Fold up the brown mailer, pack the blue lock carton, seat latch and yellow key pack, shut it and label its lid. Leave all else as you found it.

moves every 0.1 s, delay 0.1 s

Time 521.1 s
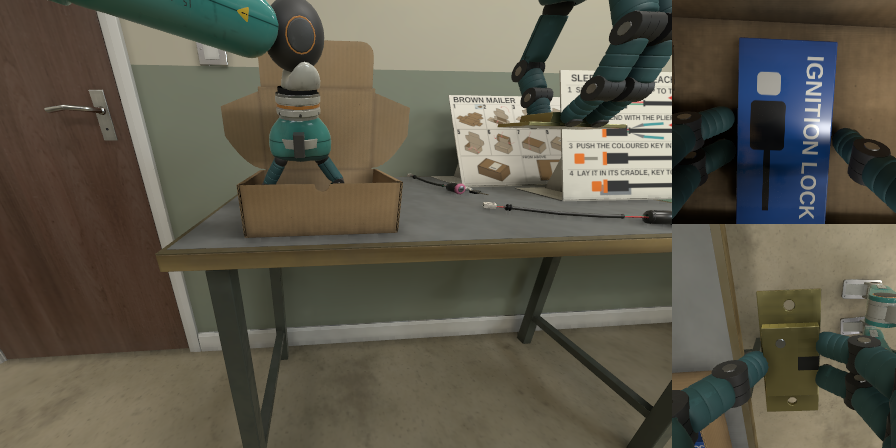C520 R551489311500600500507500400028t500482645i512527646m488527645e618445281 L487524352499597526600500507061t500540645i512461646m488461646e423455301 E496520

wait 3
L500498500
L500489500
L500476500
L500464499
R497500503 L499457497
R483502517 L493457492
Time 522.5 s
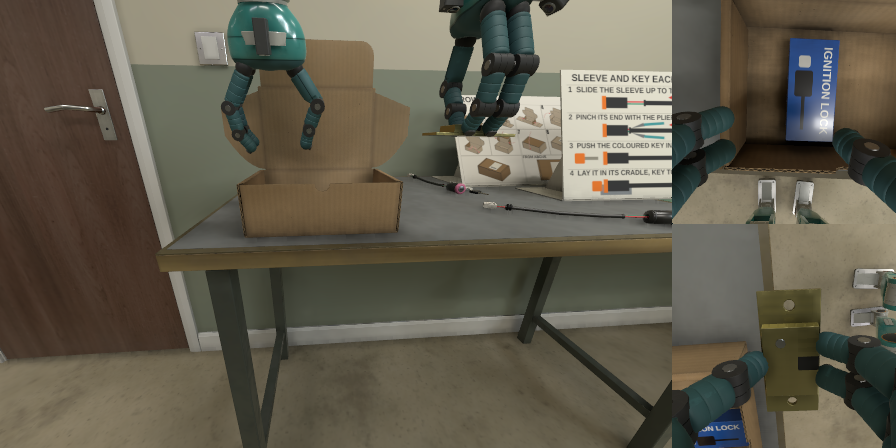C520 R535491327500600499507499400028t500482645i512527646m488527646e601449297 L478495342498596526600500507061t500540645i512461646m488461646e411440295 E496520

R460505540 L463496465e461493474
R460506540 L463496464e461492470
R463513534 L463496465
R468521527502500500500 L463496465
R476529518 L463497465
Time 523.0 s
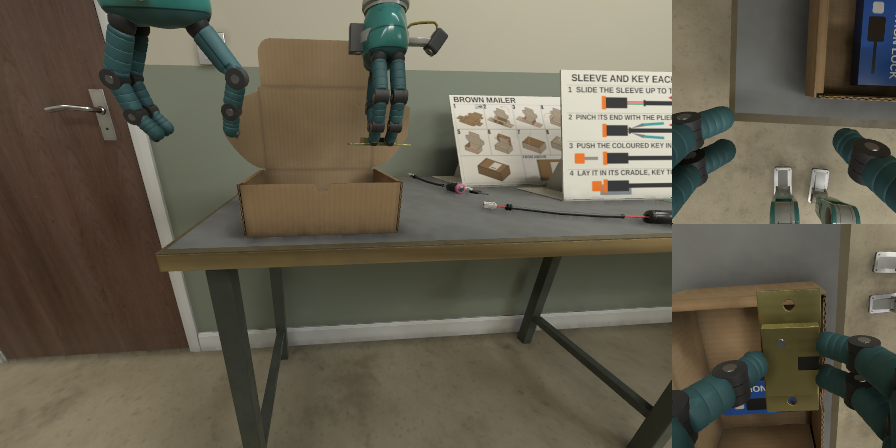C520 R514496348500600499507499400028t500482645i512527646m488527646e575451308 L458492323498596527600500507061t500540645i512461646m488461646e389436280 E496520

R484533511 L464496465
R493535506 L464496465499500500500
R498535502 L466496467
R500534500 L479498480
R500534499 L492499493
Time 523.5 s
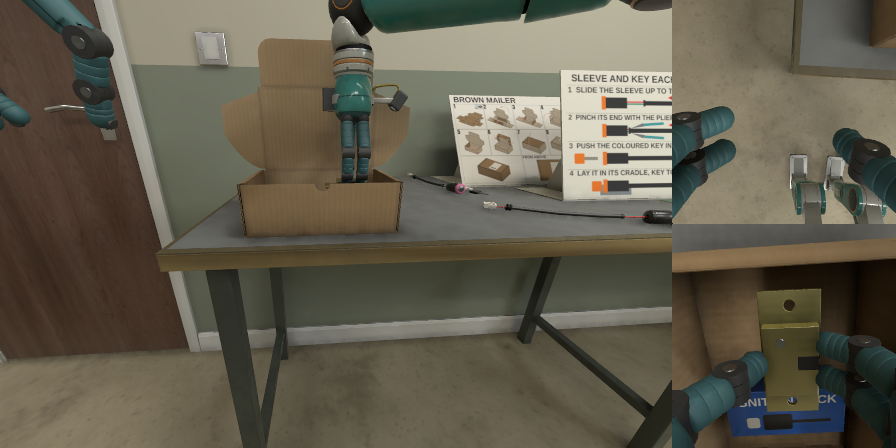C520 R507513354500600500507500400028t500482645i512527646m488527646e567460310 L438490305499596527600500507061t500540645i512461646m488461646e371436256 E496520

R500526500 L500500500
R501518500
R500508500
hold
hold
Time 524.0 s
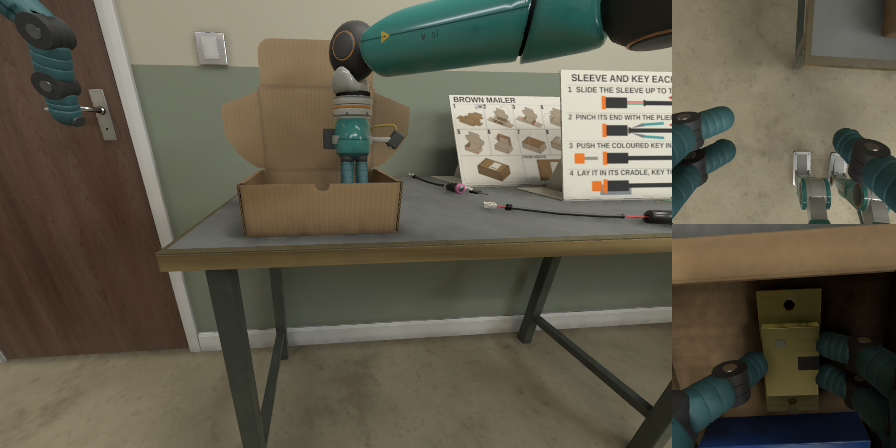C520 R506526354500600500507500400028t500482645i512527646m488527646e567466310 L436490303498597526600500507061t500540645i512461646m488461646e370436254 E496520

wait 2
Rt500520491i500483495m500485496
Rt500507498i500494499m500495499
Rt500499500i500501500m500501500
Rt500498500i500502500m500502500
R500500500t500497500i500503500m500503500
Ri500503500m500503500
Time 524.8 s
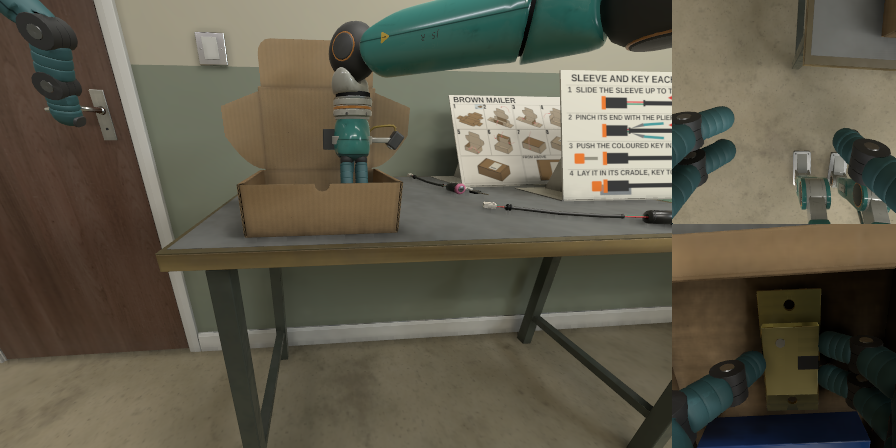C520 R506526354500600500507500400032t500479645i512529646m488529646e567466310 L436490303498597526600500507061t500540645i512461646m488461646e370436254 E496520

Rt500498500i500502500m500502500
Rt500494500i500499500m500499500
Rt500493500i500497500m500497500
hold
hold
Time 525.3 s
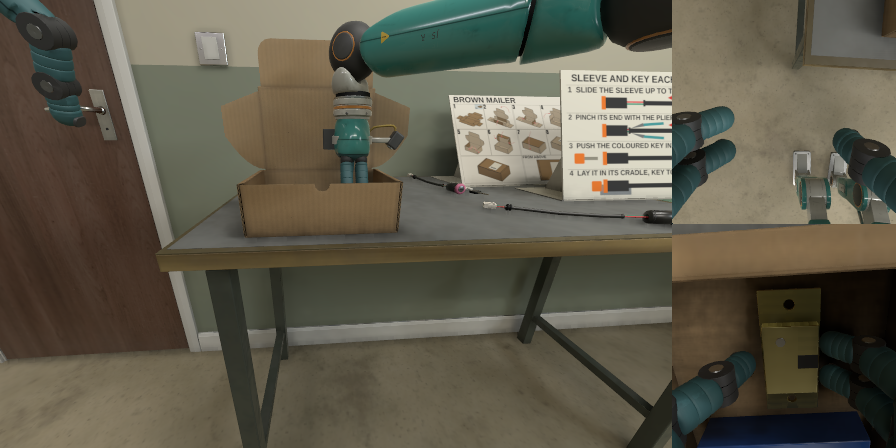C520 R506526354500600500507500400040t500472645i512529646m488529646e567466310 L436490303498597526600500507061t500540645i512461646m488461646e370436254 E496520

hold
R500498500
R500488500
R500474500
R500462499
R501456498
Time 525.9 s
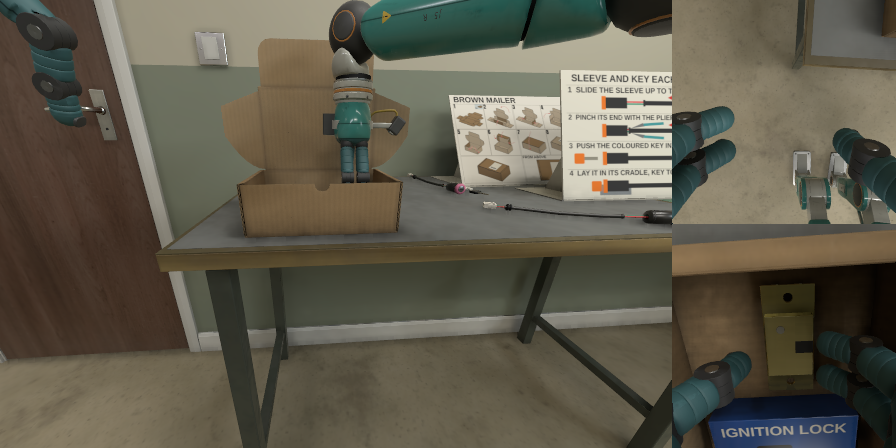C520 R507516353500600500507500400041t500471645i512528646m488528646e567461310 L436490303498597526600500507061t500540645i512461646m488461646e370436254 E496520

R507455494
R515458488
R526464482
R534472476499498500500
R538483469499491499500e544489486
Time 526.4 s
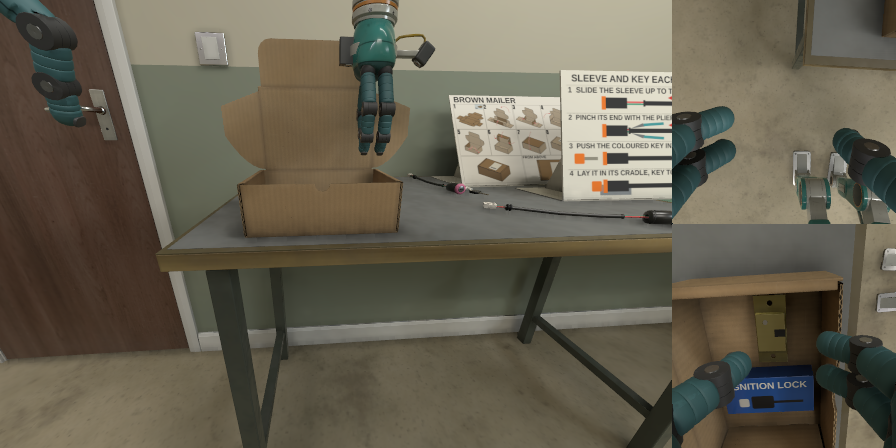C520 R515496347500600501508501400041t500471645i512528646m488528646e575452308 L436490303498597526600500507061t500540645i512461646m488461646e370436254 E496520

R537492464500483498500
R537495461500479498500
R537495461500479498500
R536496461500479498500
R536496461500478498500
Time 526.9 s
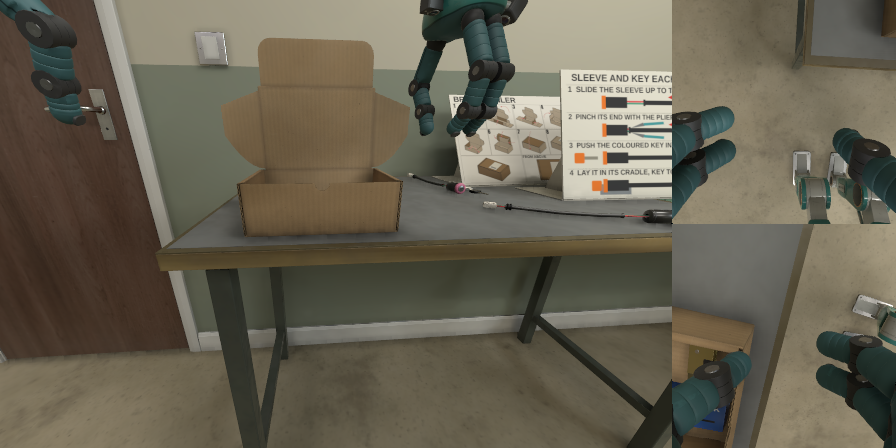C520 R537491325503600503543502410041t500471645i512528646m488528646e603448296 L436489303498597526600500507061t500540645i512461646m488461646e370436254 E496520

R537496461499478498500
R534496464499480498500
R521497477499487499500
R507499493
R500501500499499500500
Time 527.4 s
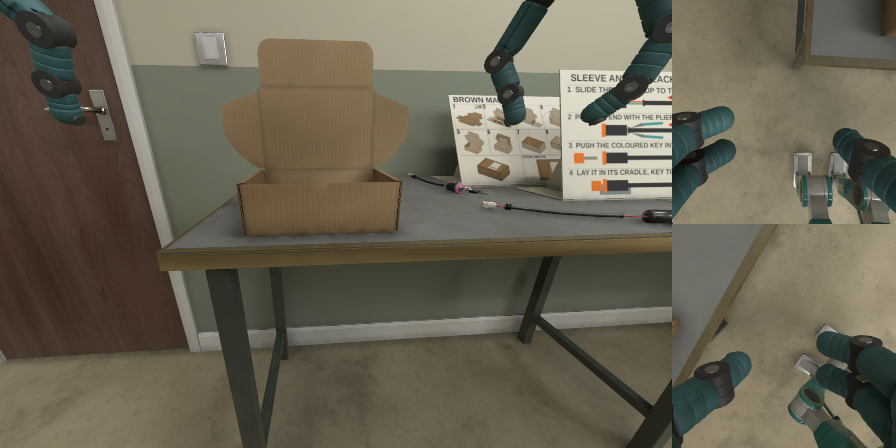C520 R550489310504600504566500425041t500471645i512528646m488528646e616446284 L436489303498597526600500507061t500540645i512461646m488461646e370436254 E496520

hold
hold
B501497500
B502492500
B504487500
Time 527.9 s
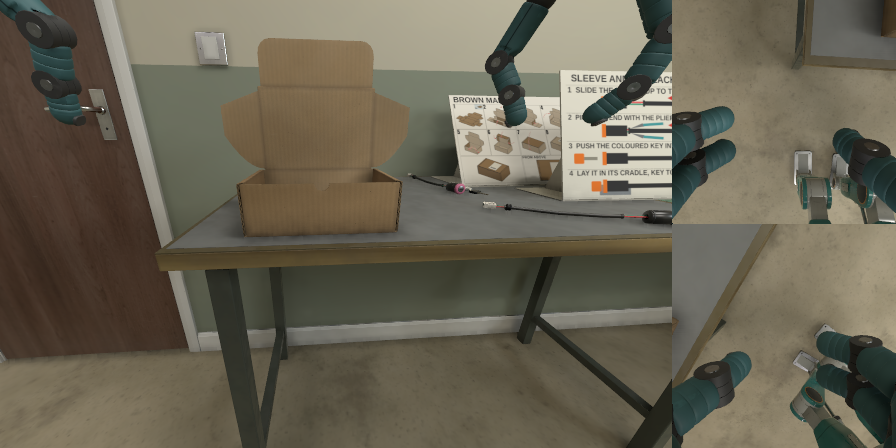C520 R550489311504600504566500425041t500471645i512528646m488528646e616446283 L436489303498597526600500507061t500540645i512461646m488461646e370436254 E496520

B506482500
B507477501
B508473501
B509469501
B510467501
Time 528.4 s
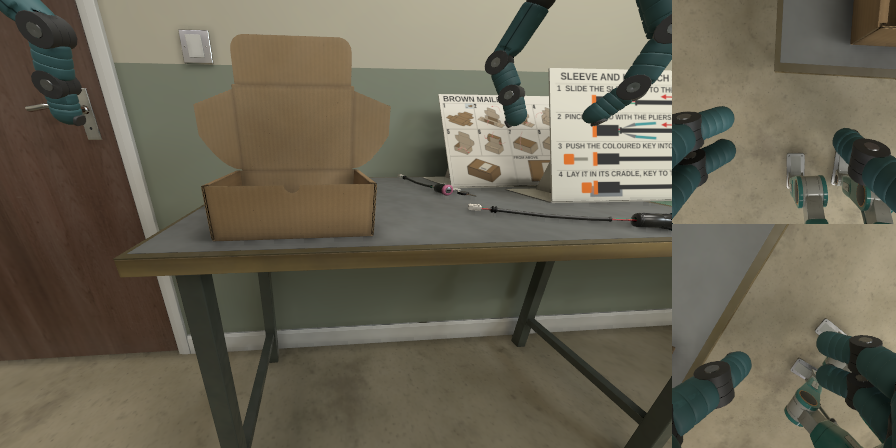C520 R550489311504600503566500425041t500471645i512528646m488528646e615446283 L436489303498597526600500507061t500540645i512461646m488461646e369436253 E496520

B511465501
B511463500
B511464500
B510465501
B510466501
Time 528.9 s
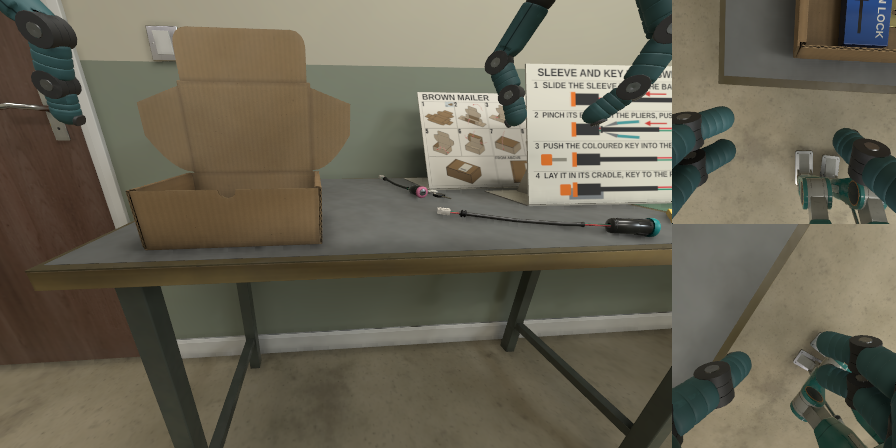C520 R550489311504600503566500425041t500471645i512528646m488528646e614446283 L436489303498597526600500507061t500540645i512461646m488461646e368436253 E496520

B510468501
B509471501
B507475500
B506479500
B505484500
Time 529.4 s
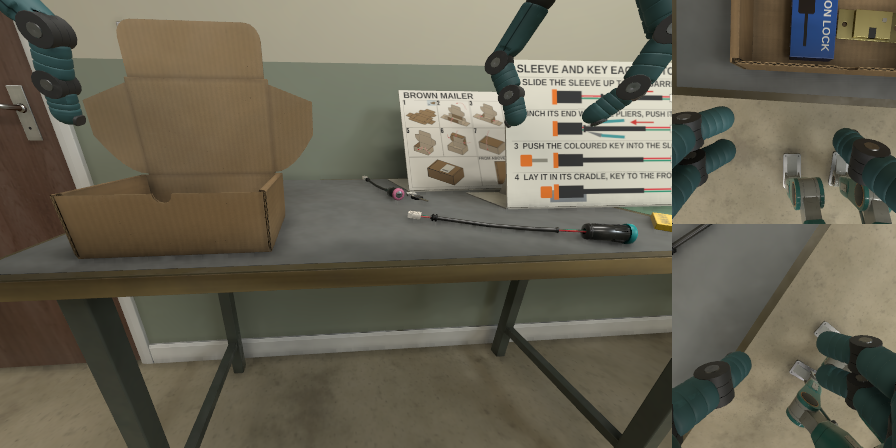C520 R550489311504600503566500425041t500471645i512528646m488528646e615446283 L436489303498597526600500507061t500540645i512461646m488461646e369436253 E496520

B503490501
B501495500
hold
hold
hold
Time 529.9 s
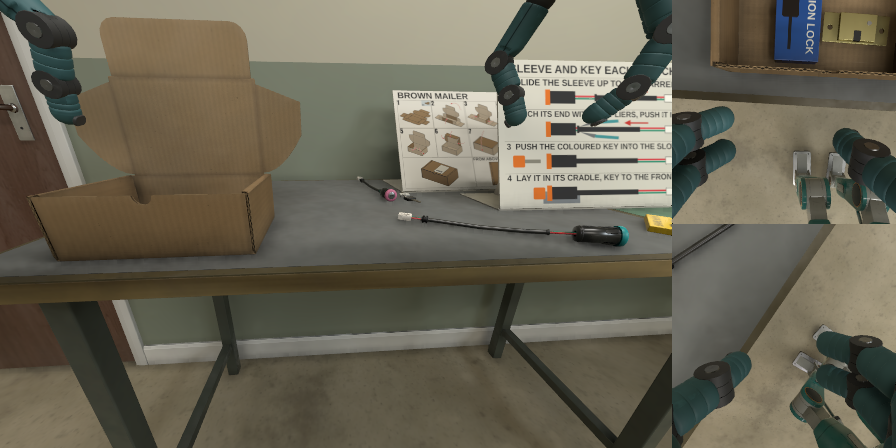C520 R550489311504600503566500425041t500471645i512528646m488528646e616446284 L436489303498597526600500507061t500540645i512461646m488461646e370436254 E496520

hold
hold
hold
R521501508t500493500i500507500m500507500
R543502517t500485500i500515500m500515500
R553503520t500486500i500515500m500515500
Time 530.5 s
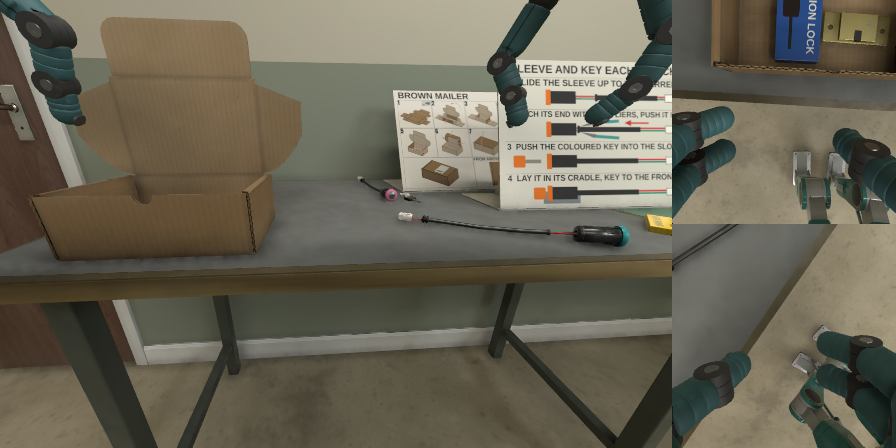C520 R553489312504600503566500425043t500469645i512529646m488529646e618446281 L436489303498597526600500507061t500540645i512461646m488461646e370436254 E496520

R552503520
R551503521t500496500m500504500
R550502521
R551502520
R551503520
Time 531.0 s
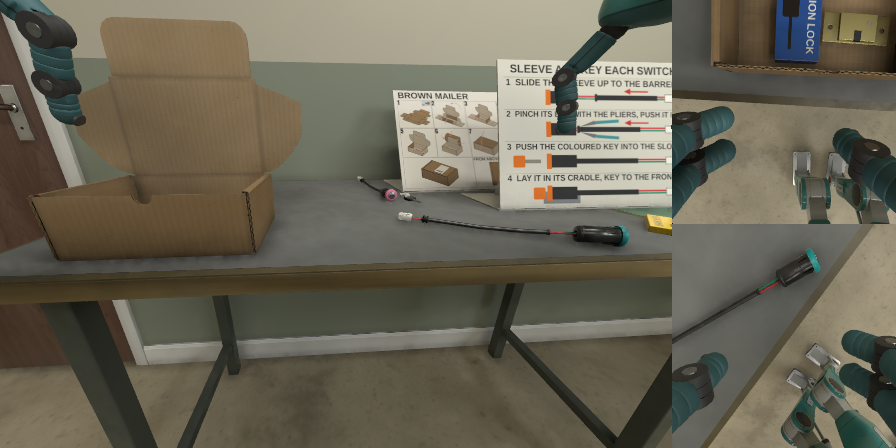C520 R581491323504600503566500425071t500455645i512544646m488543646e628445266 L436489303498597526600500507061t500540645i512461646m488461646e370436254 E496520

R551503520501499499500
R552503520
R550503519
R551503519e499499502
R550503520
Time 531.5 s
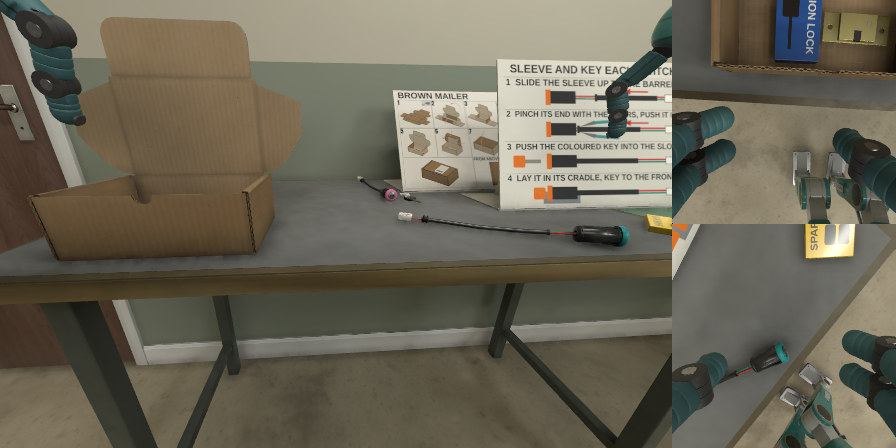C520 R609492333504600503567500425071t500455645i512544646m488543646e630445262 L436489303498597526600500507061t500540645i512461646m488461646e370436254 E496520

R550503521
R549506520
R547508518
R540516516
R530522512
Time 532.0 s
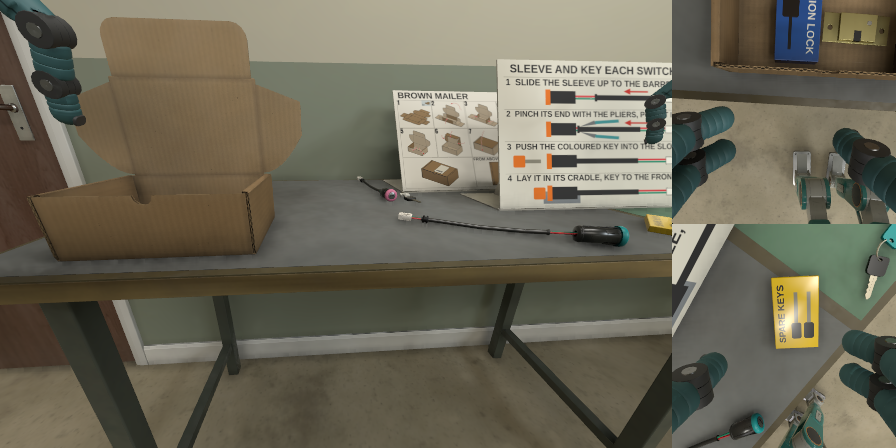C520 R636495343503600503567500425071t500455645i512544646m488543646e627448268 L436489303498597526600500507061t500540645i512461646m488461646e370436254 E496520

R517516507
R505505503
hold
hold
hold
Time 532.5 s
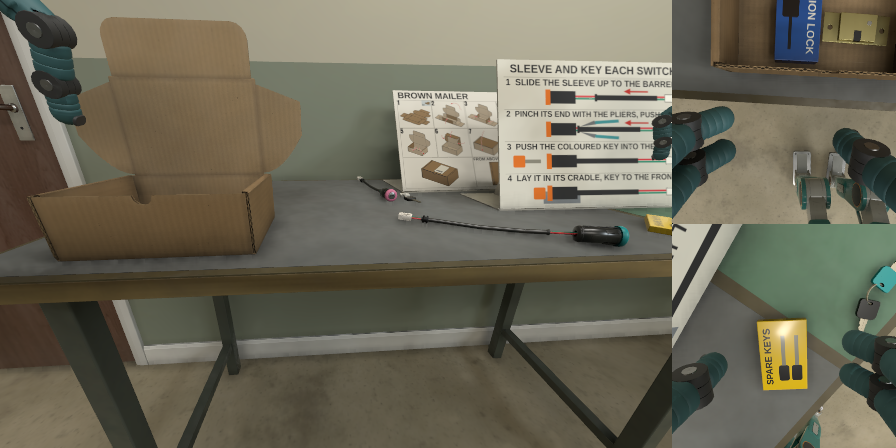C520 R645501347504600503567500425072t500455645i512544646m488543646e625452273 L436489303498597526600500507061t500540645i512461646m488461646e370436254 E496520

hold
R492512494
R484525488
R481530485500499500500
R481529485
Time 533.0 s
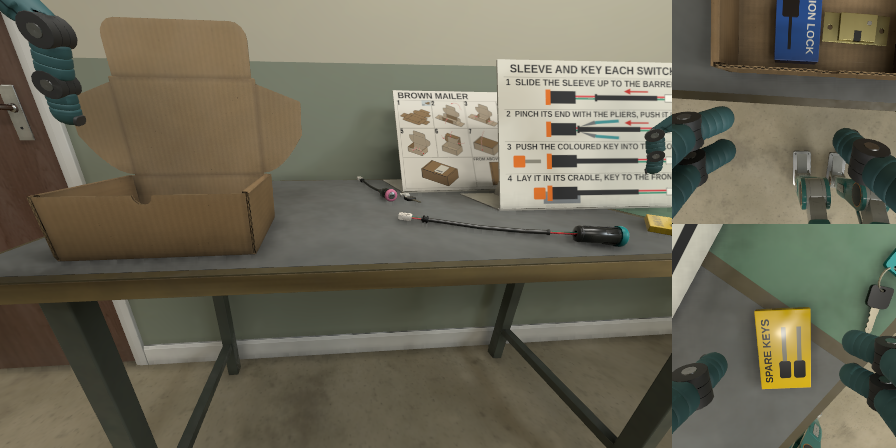C520 R639509343504600503567500426072t500455645i512544646m488543646e629452267 L436489303498597526600500507061t500540645i512461646m488461646e370436254 E496520

R485528489
R491527493
R495524496
R497522497
R499518498
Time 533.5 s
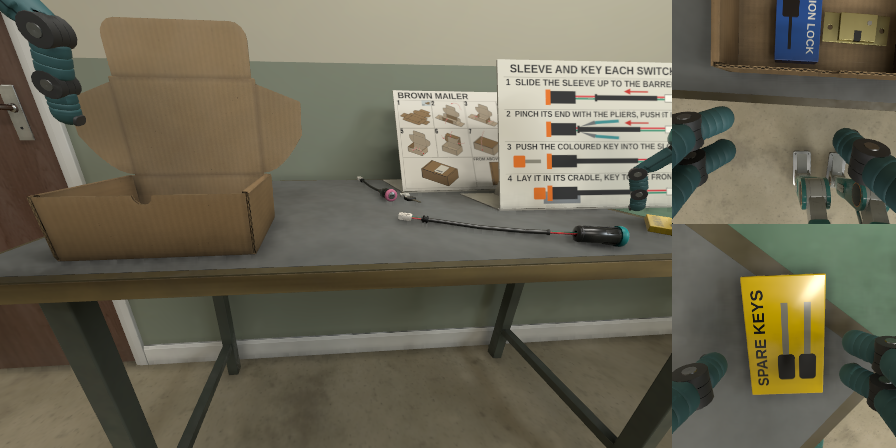C520 R634522339504600503567500426072t500455645i512544646m488543646e631453263 L436489303498597526600500507061t500540645i512461646m488461646e370436254 E496520

R500514499
R500507500
Rm500500501
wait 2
R500503500t500505500i500495500m500494501
hold
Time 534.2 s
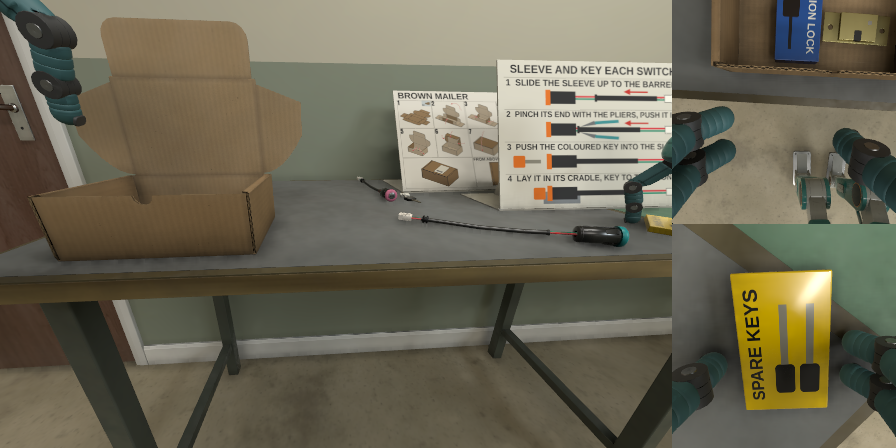C520 R634526339504600503567499426072t500455645i512544646m488543646e631455264 L436489303498597526600500507061t500540645i512461646m488461646e370436254 E496520

Rt500505500i500495500
Rt500505500i500495500
Rt500505500i500495500m500495500
Rt500505500i500495500m500499500
Rt500505500i500495500
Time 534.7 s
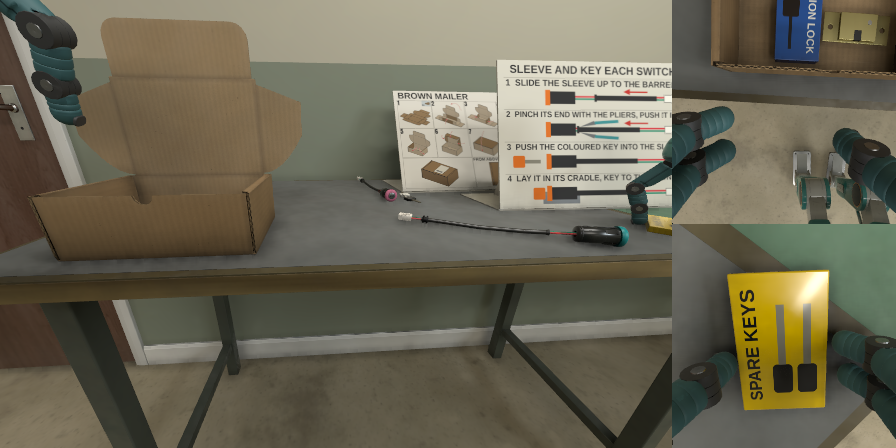C520 R635526338505600503567499426060t500462646i512537646m488542646e631455264 L436489303498597526600500507061t500540645i512461646m488461646e370436254 E496520

Rt500505500i500495500
Rt500505499i500496500m500494500
Rt500517496i500488498m500484499
Rt500528491i500479495m500475497
Rt500529490i500475493m500475496
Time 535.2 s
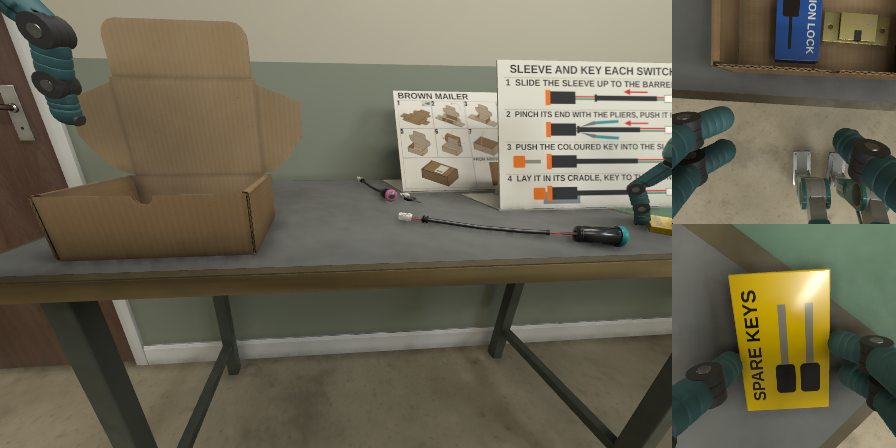C520 R634526338504600503567499426051t500468645i512535646m488537646e631455264 L436489303498597526600500507061t500540645i512461646m488461646e370436254 E496520

Rt500530489i500470492
Rm500479496
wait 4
R499493500
R499481500
R500465501
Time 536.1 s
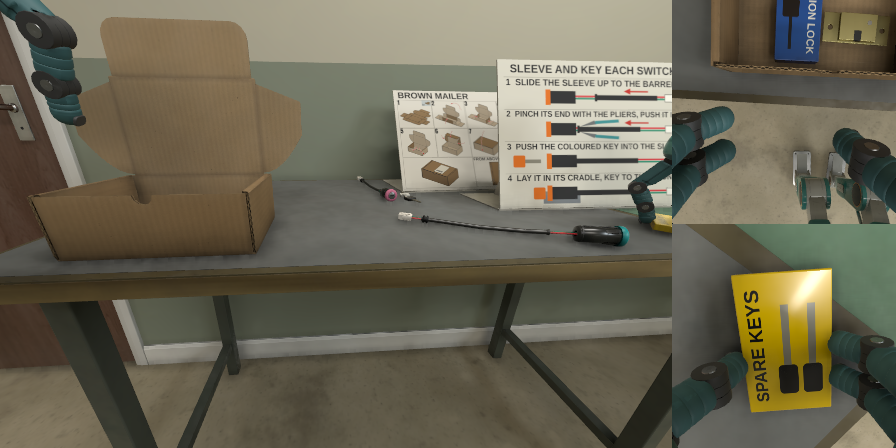C520 R634523338504600503567499426049t500469645i512535646m488535646e631454263 L436489303498597526600500507061t500540645i512461646m488461646e370436254 E496520

R500455500
R497451499501499500500
R491452497500497500500
R475464492500492500500
R458478486500487500500
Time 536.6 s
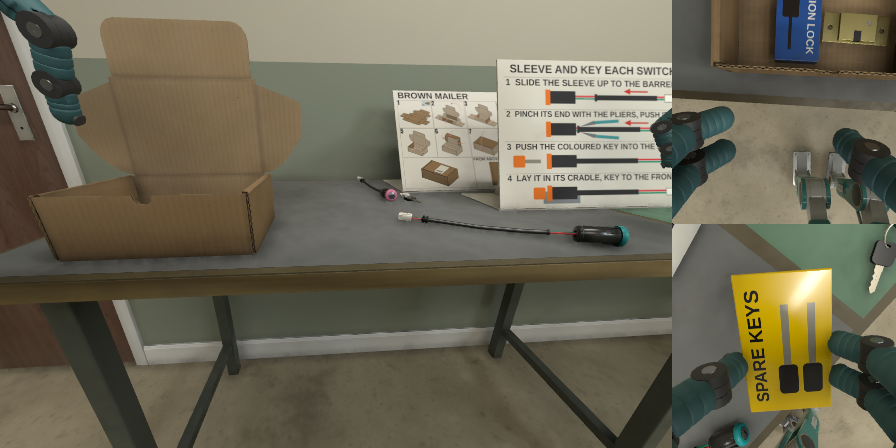C520 R631501337504600504570500428049t500469645i512535646m488535646e631448261 L436489303498597526600500507061t500540645i512461646m488461646e370436254 E496520

R449488482501484500500
R446492482501483500500
R446494482500484500500
R446495482500484500500e498495502
R446495482501483501500
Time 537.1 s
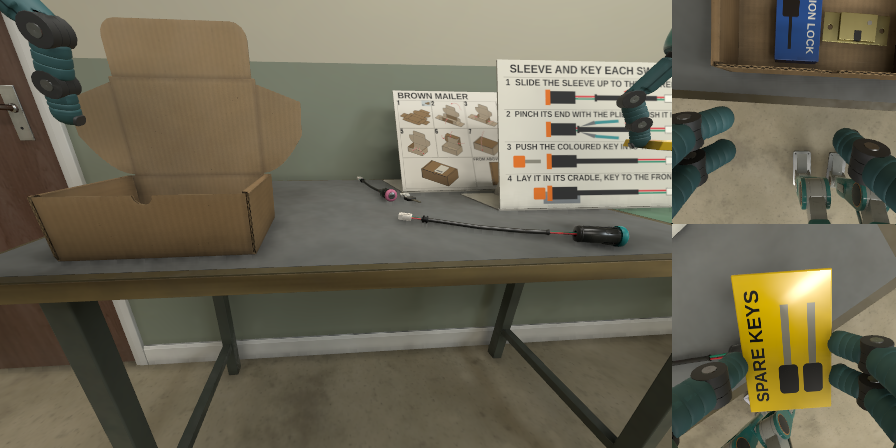C520 R603495328504600507588500452049t500469645i512535646m488535646e632444257 L436489303498597526600500507061t500540645i512461646m488461646e370436254 E496520

R445494482501483501500
R446494482500483500500
R446494482500483500500
R446495482500483501500
R446494482500484500500
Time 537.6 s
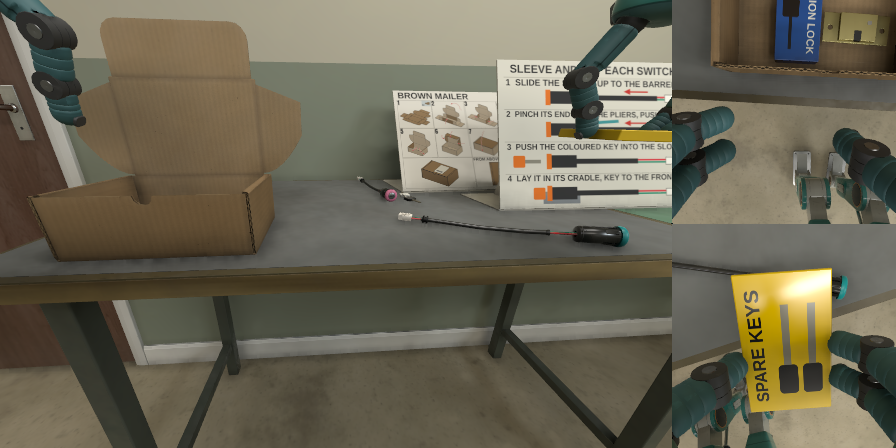C520 R574492319502600510598500482049t500469645i512535646m488535646e629445263 L436490303498597526600500507061t500540645i512461646m488461646e370436254 E496520

R446494482501484500500e480505534
R449495483501484500500e478502533
R468497489500490500500
hold
hold
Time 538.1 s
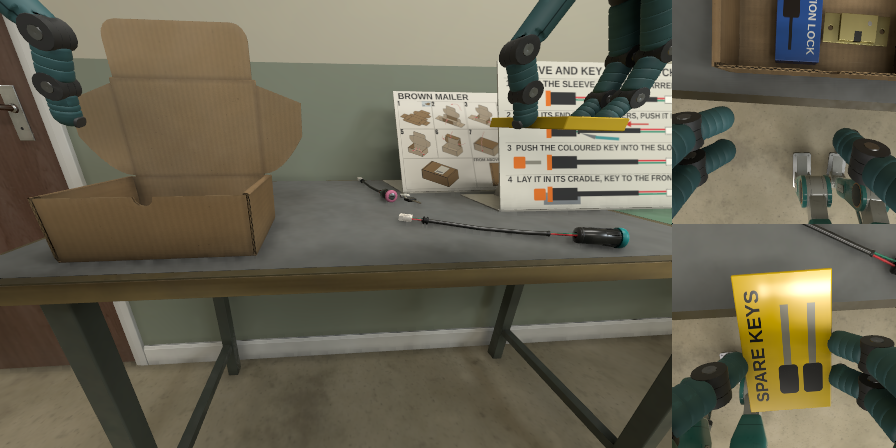C520 R551490311500599511600499506049t500469645i512535646m488535646e620447279 L436490303498597526600500507061t500540645i512461646m488461646e370436254 E496520

R501500500
hold
B499503500
B497509500
B495515500
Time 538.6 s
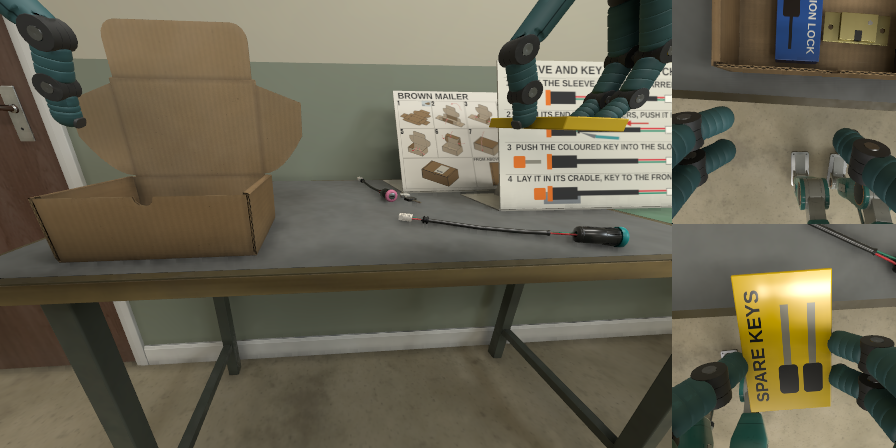C520 R551490311500599511600500506049t500469645i512535646m488535646e620447279 L436490303498597526600500507061t500540645i512461646m488461646e370436254 E496520

B493520500
Rt500528490i500470491 B491524500
B490528500
B489532500
B488534500
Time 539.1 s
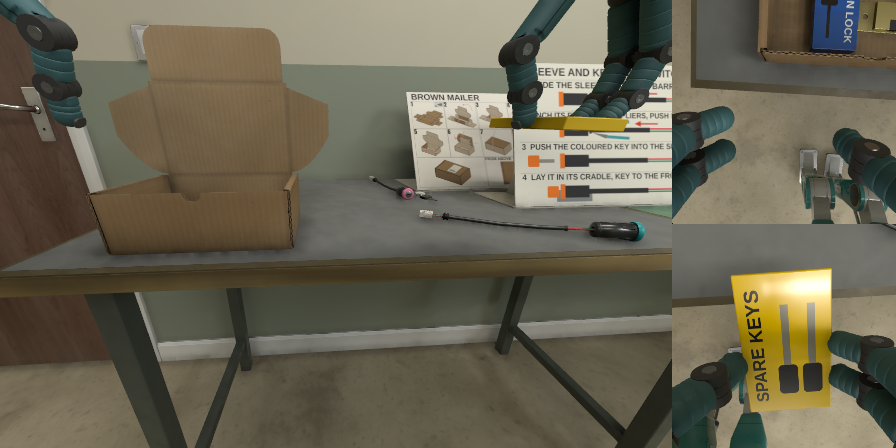C520 R551490311500599511600500506049t500469645i512535646m488535646e621447280 L436490303498597526600500507061t500540645i512461646m488461646e371436254 E496520

B488535501
B488536501
B488536500
B488533500
B489530500
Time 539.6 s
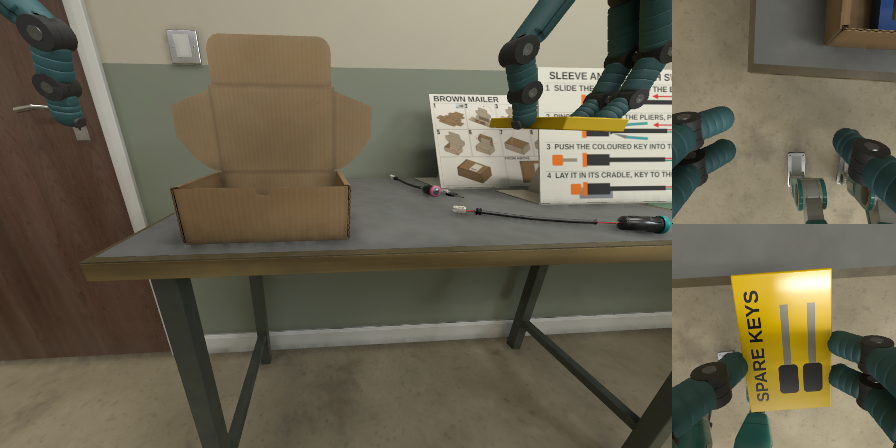C520 R551490311500599511600500506049t500469645i512535646m488535646e622447280 L436490303498597526600500507061t500540645i512461646m488461646e372436255 E496520

B490527500
B492522500
B494517500
B496512500
B498507500
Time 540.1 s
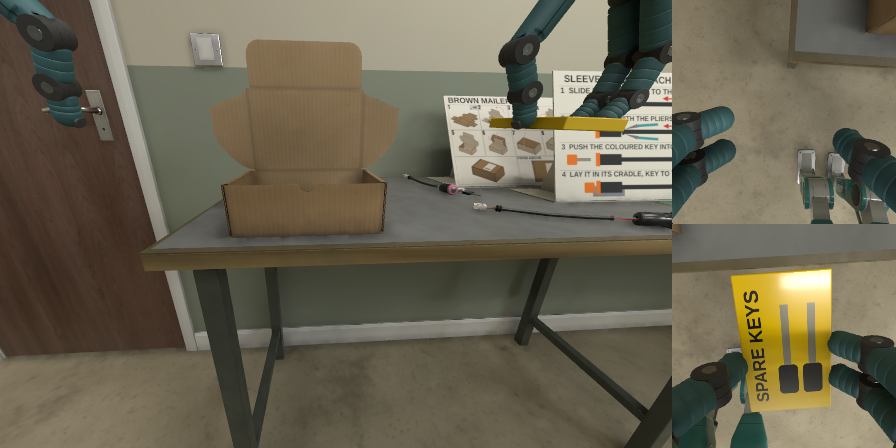C520 R551490311500599511600499506049t500469645i512535646m488535646e620447279 L436490303498597526600500507061t500540645i512461646m488461646e370436254 E496520

hold
hold
hold
hold
hold
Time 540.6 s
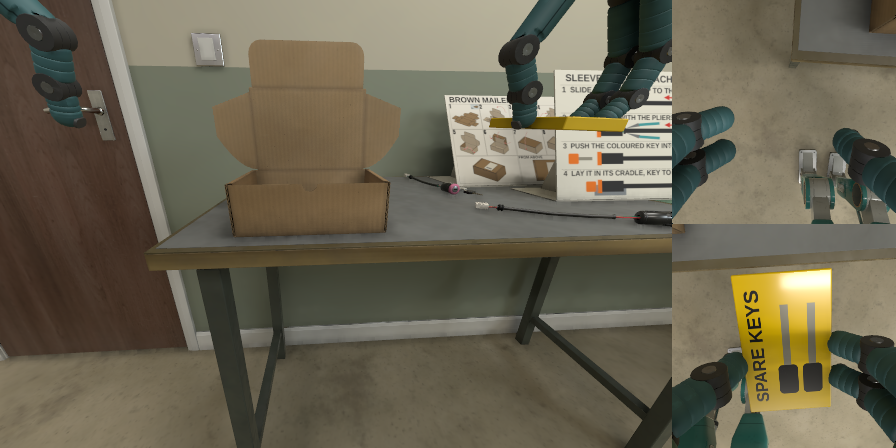C520 R551490311500599511600500506049t500469645i512535646m488535646e620447279 L436490303498597526600500507061t500540645i512461646m488461646e370436254 E496520

R479501511
R459503522
R451504527
R452503527
R452503526
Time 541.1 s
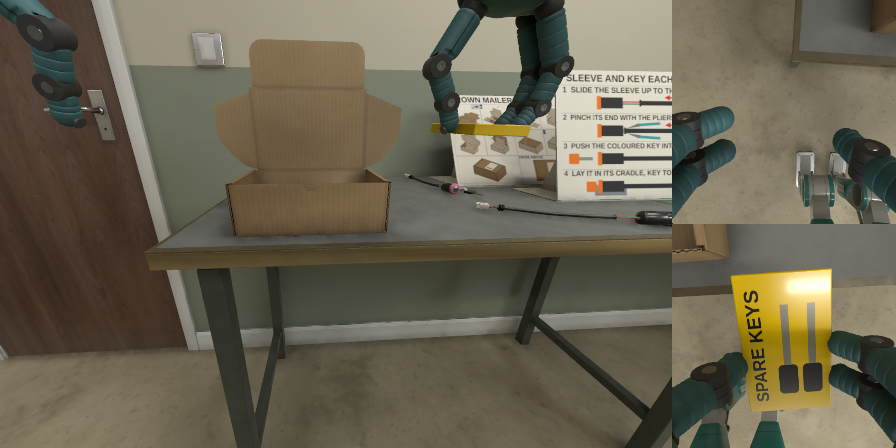C520 R535491320500599510600500506049t500469645i512535646m488535646e607451292 L436490303498597526600500507061t500540645i512461646m488461646e370436254 E496520

R452503526
R452503526501499500500
R451503527
R452503526
R453504526
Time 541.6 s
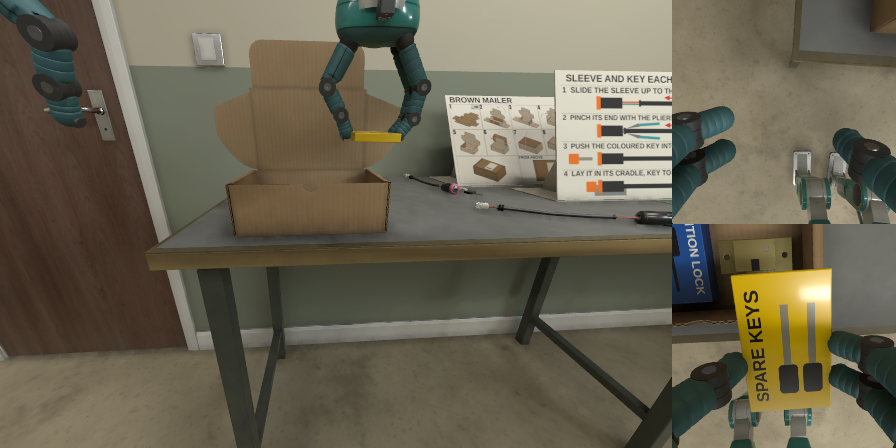C520 R509493335500599510600499506049t500469645i512535646m488535646e580453307 L436490303498597526600500507061t500540645i512461646m488461646e370436254 E496520

R454505526
R455507526
R461515523
R470524518
R481530513
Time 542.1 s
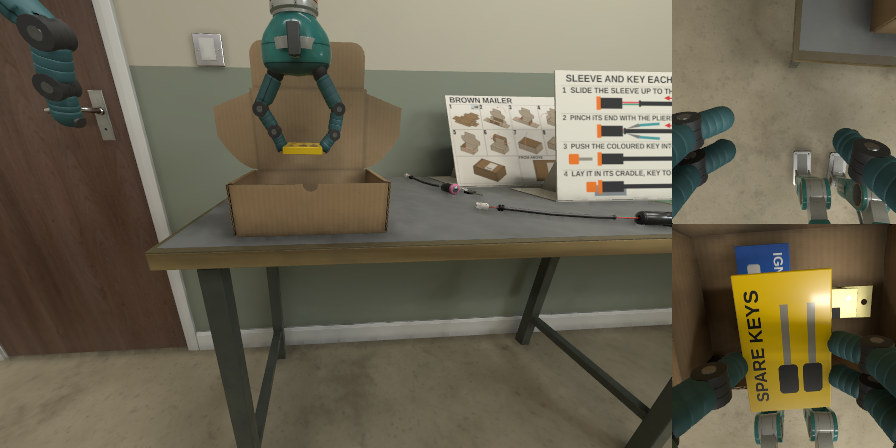C520 R486498348500600510600499506049t500469645i512535646m488535646e553454310 L436490303498597526600500507061t500540645i512461646m488461646e370436254 E496520

R489533508
R496534504
R499532501
R500525500
R500516499
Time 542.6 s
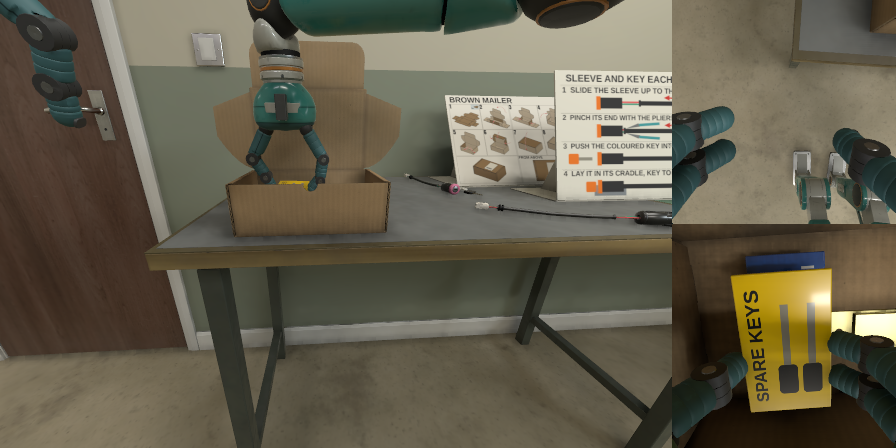C520 R481515351500599510600500506049t500469645i512535646m488535646e547462310 L436490303498597526600500507061t500540645i512461646m488461646e370436254 E496520

R501509499
hold
R500500501
hold
Rt500521494i500477494m500485498 L500499503498498498500t500496500i500504500m500504500
Rt500507499i500492499m500495500 L503491518491491491500t500493500i500507500m500507500
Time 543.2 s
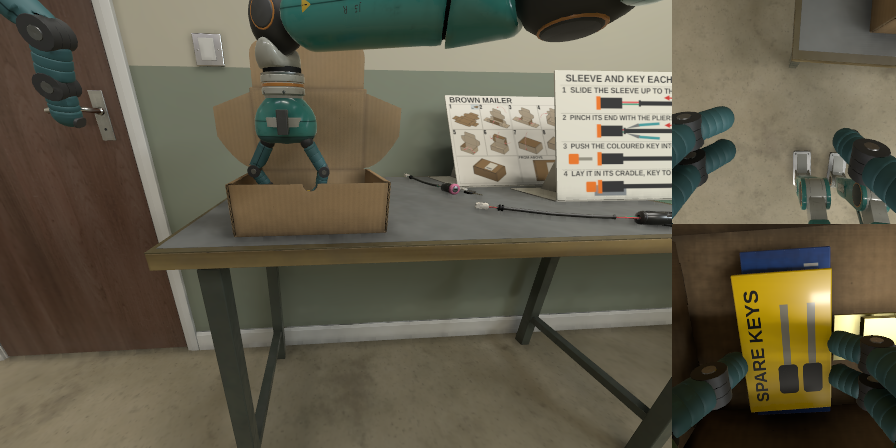C520 R481519351499599511600500506049t500469645i512535646m488535646e547465310 L436490303498597526600500507061t500540645i512461646m488461646e370436254 E496520

Rt500499500i500501500m500501500 L505483535483483483500t500492499i500506500m500506500
Rt500498500i500502500m500502500 L506479543479479479500t500498500i500502500m500502500
Rt500498500i500503500m500503500 L506479544478478478500t500496500i500505500m500505500
Rt500497500i500504500m500504500 L506479543479478479500t500496500
R500497499t500494500i500504500m500504500 L505479543479478479500t500496500i500505500
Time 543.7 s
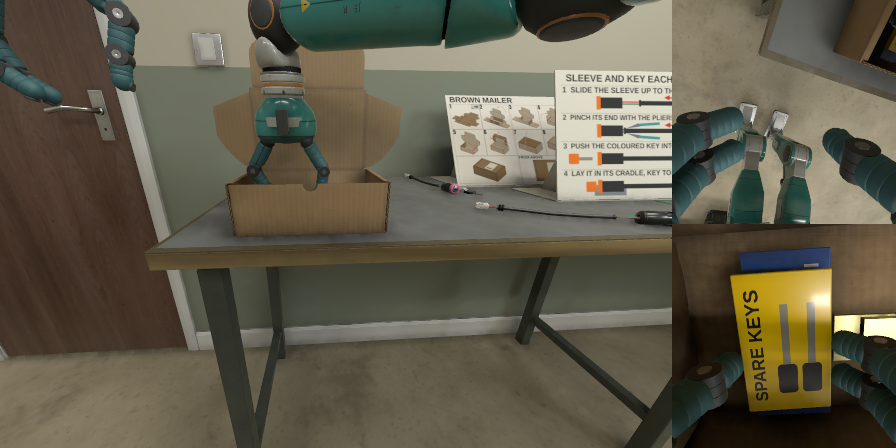C520 R481519351500599511600500506055t500466645i512537647m488538646e547465310 L439481319524597498590479539048t500533645i512467646m488467646e376438265 E496520

R500485499i500501500m500502500 L505479543479477479500t500490498i500507499m500507499e522507529
R501471499m500499500 L505481543479477479500t500499500i500501500m500501500e524508528
R506460495 L506481542480477479500t500493499i500506499m500506499e526509528
R513456489 L506481541481476479500t500504502i500498501m500498501
R525460481 L505481541481475479500t500504501
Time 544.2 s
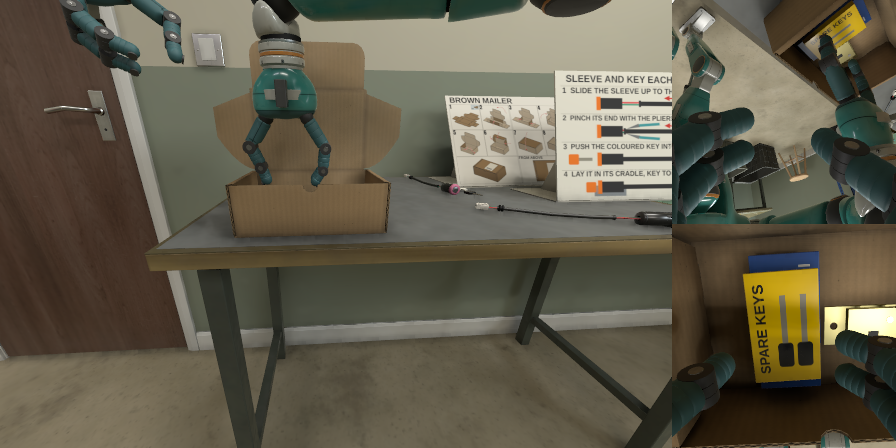C520 R483505349499599511600500506063t500460645i512540647m488540646e551456310 L444469344567571480550476583033t500524644i512475646m488475646e392443285 E496520

R533468476499502501500 L505481540482474479500
R524483478499515503500 L505482539483473480500t500502500m500499500
R510493484500530506500 L506483539484474481500
R501499488500536508500 L513489534489481487500
R501499489500538508500 L519497528494489493500
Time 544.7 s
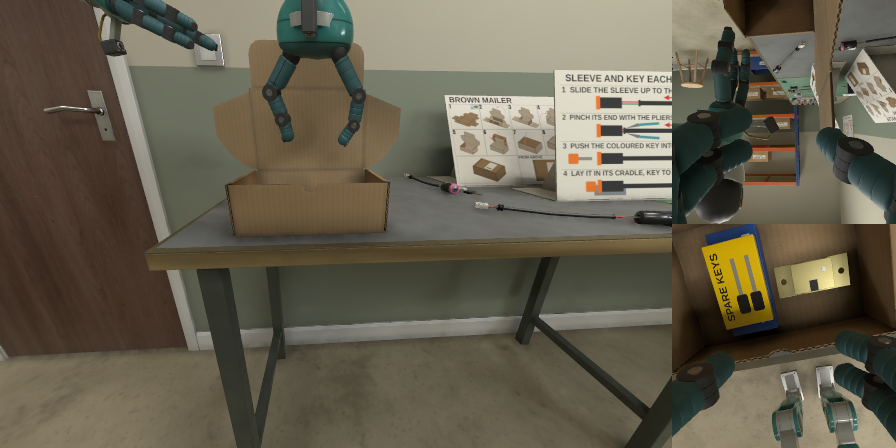C520 R494494339496599513597507477063t500460645i512540647m488540646e565454310 L449458365592538500501498600040t500529645i512472647m488472647e401449292 E496520

R503500490500538508500 L515499515498496497500
R504502491501537508500e513499498 L505500505
R505503492503537507500e513499498
R507505494504537507500
R509508496504538507500
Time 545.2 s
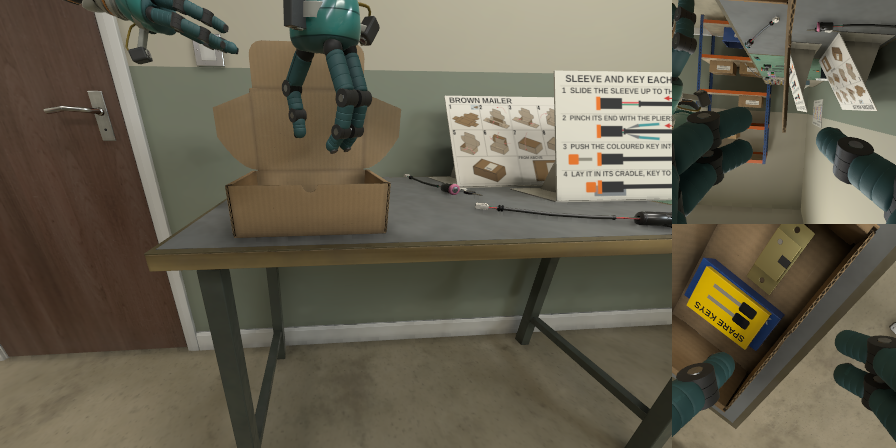C520 R495494335493598520564520425063t500460645i512540647m488540646e570454309 L454457371594534504495502600040t500529645i512472647m488472647e406450295 E496520

R509509497504536506500
R508517500504530505500 L500500500
R505522503503521503500
R503515503501511502500
R501506501
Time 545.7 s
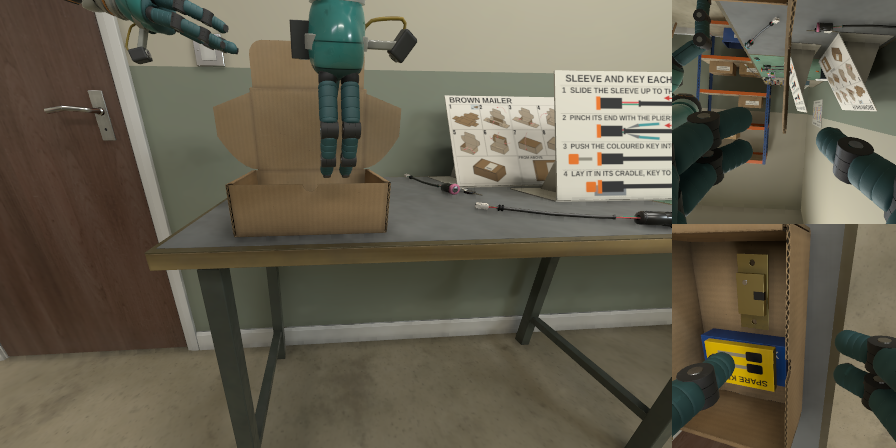C520 R499501334497595531510531405063t500460645i512540647m488540646e574458309 L454457371594534504495502600040t500529645i512472647m488472647e406450295 E496520

R500500500500501500500
hold
hold
hold
hold
hold
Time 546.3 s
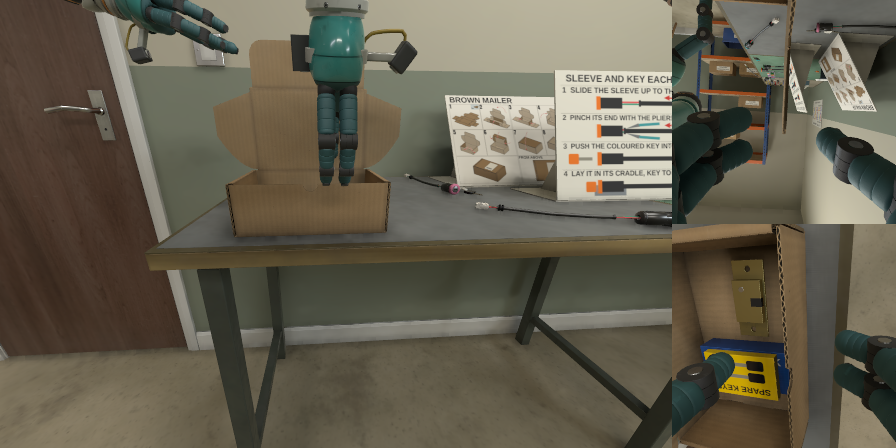C520 R500503335498595531506531405063t500460645i512540647m488540646e574459309 L454457371594534504495502600040t500529645i512472647m488472647e406450295 E496520

R501500500
hold
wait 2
R500512502t500505500i500495500m500495500 L504502500t500495500i500506500m500505500
R500524503 L508503500
R500528504t500505500i500495500m500495500 L510504500501499500500t500495500i500506500m500505500
